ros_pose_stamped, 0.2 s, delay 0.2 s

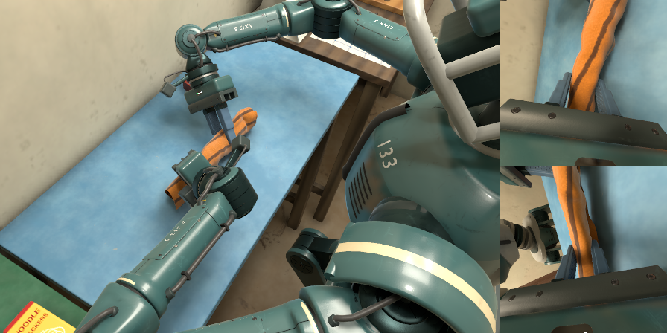R 419 -60 43, -65 35 -67, 71 -2 -70, 24. L 425 66 43, 64 -37 -67, -73 -1 -69, 40. Base. Camera 139 438 654, 25 -58 -77, -87 -49 8
right_pose: {position: {x: 0.4189, y: -0.0602, z: 0.0428}, orientation: {x: -0.697, y: -0.592, z: 0.148, w: 0.375}}
right_gripper: {position: 0.0237}
left_pose: {position: {x: 0.4251, y: 0.0660, z: 0.0435}, orientation: {x: -0.599, y: 0.691, z: -0.381, w: 0.134}}
left_gripper: {position: 0.0404}
base: {forward: 0.0000, left: 0.0000, turn_left: 0.000}

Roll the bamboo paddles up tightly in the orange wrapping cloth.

right_pose: {position: {x: 0.4180, y: -0.0604, z: 0.0427}, orientation: {x: -0.697, y: -0.591, z: 0.152, w: 0.377}}
right_gripper: {position: 0.0125}
left_pose: {position: {x: 0.4264, y: 0.0660, z: 0.0449}, orientation: {x: -0.596, y: 0.689, z: -0.386, w: 0.141}}
left_gripper: {position: 0.0196}
base: {forward: 0.0001, left: 0.0000, turn_left: 0.000}
